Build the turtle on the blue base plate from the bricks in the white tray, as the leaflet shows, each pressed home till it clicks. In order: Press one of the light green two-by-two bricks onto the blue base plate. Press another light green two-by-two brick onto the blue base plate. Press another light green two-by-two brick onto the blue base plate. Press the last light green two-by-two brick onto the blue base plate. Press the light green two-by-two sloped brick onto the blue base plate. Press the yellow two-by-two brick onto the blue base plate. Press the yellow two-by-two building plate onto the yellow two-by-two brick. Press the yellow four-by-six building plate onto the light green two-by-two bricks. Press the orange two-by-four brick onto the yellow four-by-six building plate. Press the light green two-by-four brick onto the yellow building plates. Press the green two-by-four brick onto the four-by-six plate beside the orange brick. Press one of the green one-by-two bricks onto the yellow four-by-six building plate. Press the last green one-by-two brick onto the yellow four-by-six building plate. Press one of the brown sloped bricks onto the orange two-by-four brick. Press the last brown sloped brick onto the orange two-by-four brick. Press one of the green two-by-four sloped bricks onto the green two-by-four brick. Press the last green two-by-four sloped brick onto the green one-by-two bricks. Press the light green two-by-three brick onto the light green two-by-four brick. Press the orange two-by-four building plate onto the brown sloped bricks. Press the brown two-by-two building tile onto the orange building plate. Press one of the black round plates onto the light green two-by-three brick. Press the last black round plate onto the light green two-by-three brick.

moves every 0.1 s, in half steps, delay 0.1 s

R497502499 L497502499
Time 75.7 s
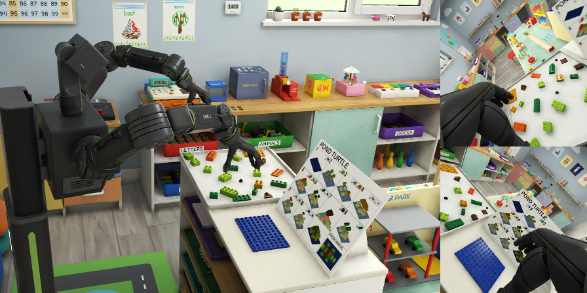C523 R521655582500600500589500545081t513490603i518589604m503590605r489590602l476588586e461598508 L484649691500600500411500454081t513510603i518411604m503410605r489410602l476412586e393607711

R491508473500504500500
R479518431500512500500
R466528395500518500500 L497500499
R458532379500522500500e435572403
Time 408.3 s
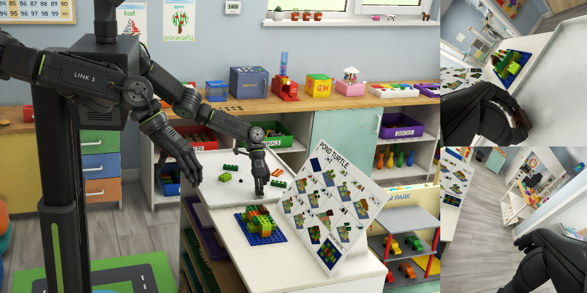C523 R480617489499600500593501464081t513490603i518589604m503590605r489590602l476588586e386555489 L546714657514599500490502599026t513481605i520442606m506442605r492464547l481465543e475639676

Lt502482495i499509498m499508497
Lt502476492i499511497m500510496
Lt502476493
Lt502477493
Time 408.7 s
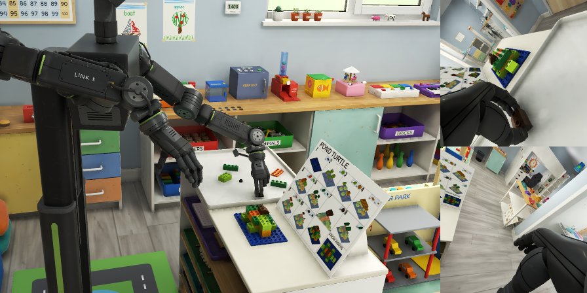C523 R480617489499600500593501464081t513490603i518589604m503590605r489590602l476588586e386555489 L546716657514599500490501599026t513481604i520442606m505442605r492464547l481465542e476639675

Lt502479494
hold
L501502502t502481494i499510497m499509497
Lt502481495i499510498
L501502502t502482495i499509498m499508497
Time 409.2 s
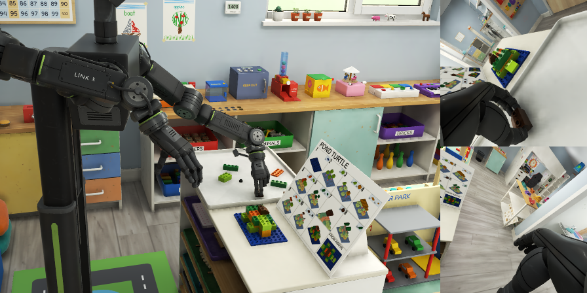C523 R480617489499600500593501464081t513490603i518589604m503590605r489590602l476588586e386555489 L546716657514599500490501599026t513481604i520442605m505442605r492464547l481465542e476639675

L501502502t502479494i498510497m500509497
Lt502481494i498510497
hold
Lt502479494
Lt502475492i499512497m499511496
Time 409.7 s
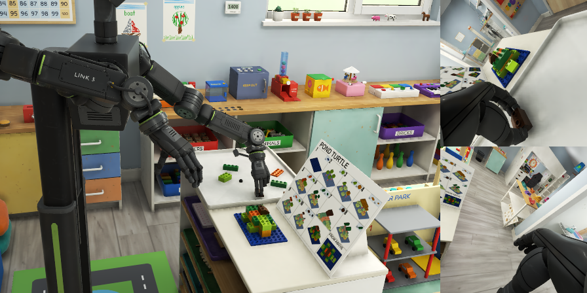C523 R480617489499600500593501464081t513490603i518589604m503590605r489590602l476588586e386555489 L546716657514599500490501599026t513481604i520442605m506442605r492464547l481465542e476638675

Lt501487497i500506498m500506498
Lt500501500i499500500m501500500
Li500499500m500499500
Lt500501500i500498500m500498500
Lt500501500i500498500m500498500
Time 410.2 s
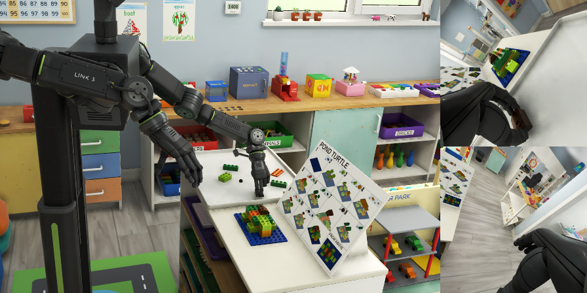C523 R480617489499600500593501464081t513490603i518589604m503590605r489590602l476588586e386555489 L546716657514599500490501599030t513483604i520441605m506441605r492464547l481465542e476638675

Lt500502500i500497500m500497500
Lt500508500i500492500m500492500r500501503l500501503
Lt500506500
Lr500502504l501501505
Lr500501504l501501503
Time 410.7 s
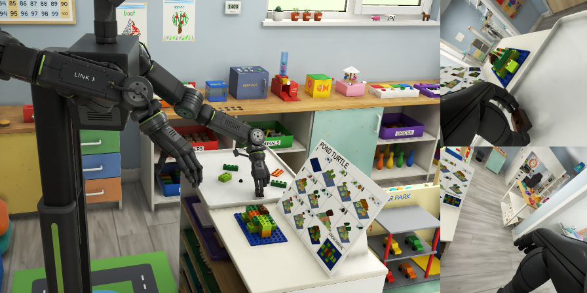C523 R480617489499600500593501464081t513490603i518589604m503590605r489590602l476588586e386555489 L546716657514599500490501599043t513489604i520433605m506433605r492465549l481466545e476638675

Lr500500503l501500501
Lr500500503l500500501
Ll500501502
Lr500500502
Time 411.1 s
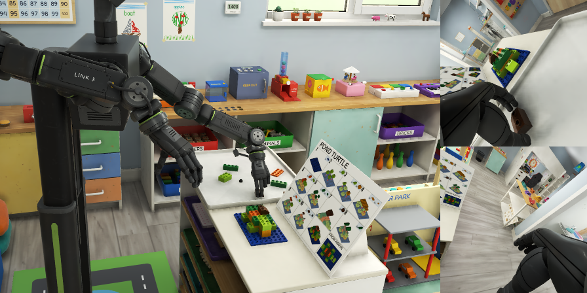C523 R480617489499600500593501464081t513490603i518589604m503590605r489590602l476588586e386555489 L546716657514599500490501599045t513490604i520432605m506432605r492466554l482467548e476638675

Ll500500501
L499500503r500500501l501500501
L501492502
L501482502
L501468502
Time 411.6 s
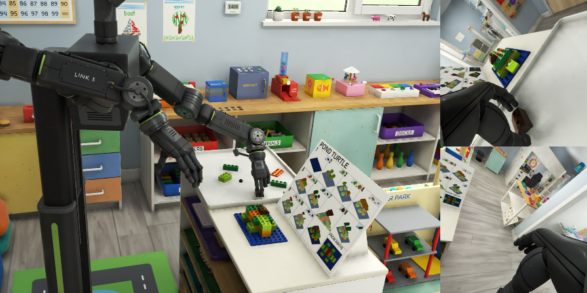C523 R480617489499600500593501464081t513490603i518589604m503590605r489590602l476588586e386555489 L546715657514599500490501599045t513490604i520432605m506432605r492466555l482468550e476638675

L503458501
L505450502500500500500
L512450502501498502500
L510460503
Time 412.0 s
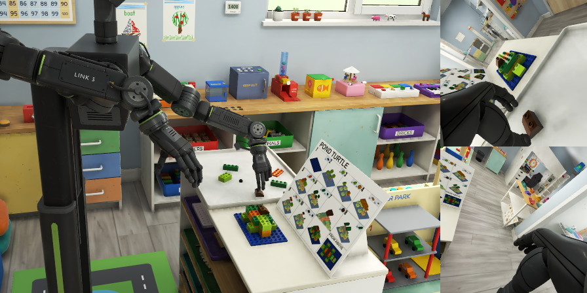C523 R480617489499600500593501464081t513490603i518589604m503590605r489590602l476588586e386555489 L547708658515599501490501599045t513490604i520432605m506432605r492466555l483468550e473639680

L507476501
L503492501500500500500
hold
L498502501
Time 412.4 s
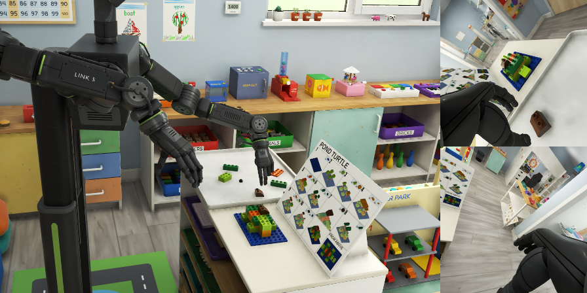C523 R480617489499600500593501464081t513490603i518589604m503590605r489590602l476588586e386555489 L548704658514599501489500599045t513490604i520432605m506432605r492466555l483468550e473637682

hold
L496504502
L489522500500502500500
L483542500
L484554498502502499500
L491554499
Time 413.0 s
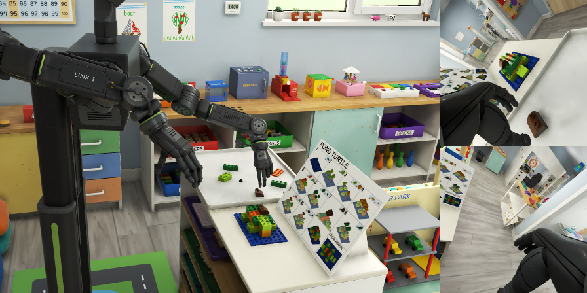C523 R480617489499600500593501464081t513490603i518589604m503590605r489590602l476588586e386555489 L547707658514599501490500599045t513490604i520432605m506432605r492466555l483468550e473638681

L497546499
L498538501
L498524501
L498514501
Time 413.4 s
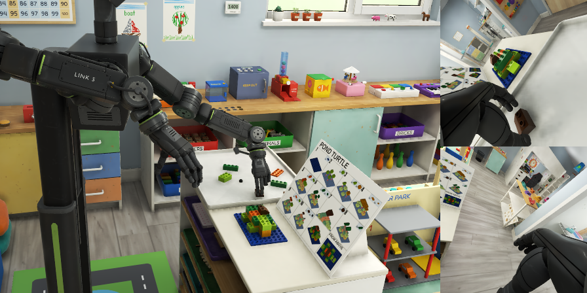C523 R480617489499600500593501464081t513490603i518589604m503590605r489590602l476588586e386555489 L546714658514599502490500600045t513490604i520432605m506432605r492466555l483468550e475639676

hold
hold
hold
Lt500497500i500503500m499503500
Lt500491500i500508500m499508500
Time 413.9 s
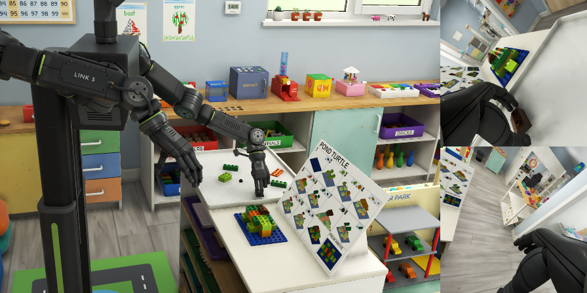C523 R480617489499600500593501464081t513490603i518589604m503590605r489590602l476588586e386555489 L546716658514599502490499600045t513490604i520432605m506432605r492466555l483468550e476639675

Lt500498500i500503500m500504500
Lt501488498i500505499m500505499r500500499l500499499
Lt500499500i500502500m500502500r500501500l500499500
Lt500497500i500505500m500505500r500500501
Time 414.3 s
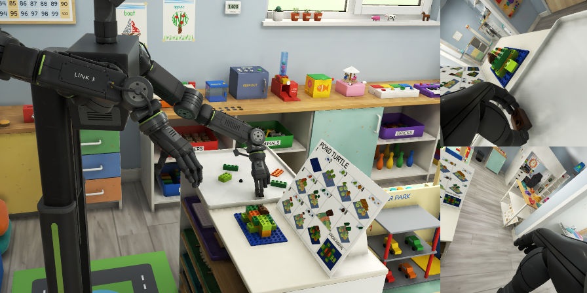C523 R480617489499600500593501464081t513490603i518589604m503590605r489590602l476588586e386555489 L546716658514599502490499600031t513481604i520438605m505438605r492466555l482467549e476638675

Lt500498500i500501500m500501500
Lt502480495i499508498m500508497r500499498l500500499
Lt504465486i498515495m499514494r500500497l500500498
Lt505461481i498520494m499519492
